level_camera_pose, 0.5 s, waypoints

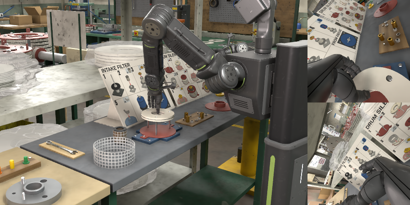R 245 306 1898, -69 -8 -72, -68 41 61, 81, tips 13 -10 103, 18 89 104, 3 90 105, -11 90 102, -24 88 86. L 22 518 1666, 1 100 -1, -2 -1 -100, 36, tips 13 -15 104, 18 -63 105, 3 -63 105, -10 -60 101, -24 -60 92. Base. Camera 614, 0 28 96, 100 -1 0
R561576725431492428432541561081t500500500i500500500m500500500r500500500l500500500 L506629667501600499498499400036t500500500i500500500m500500500r500500500l500500500 B500500500

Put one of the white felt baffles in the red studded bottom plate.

L506643667501600499498499400021t500472491i500516496m499507498r500505499
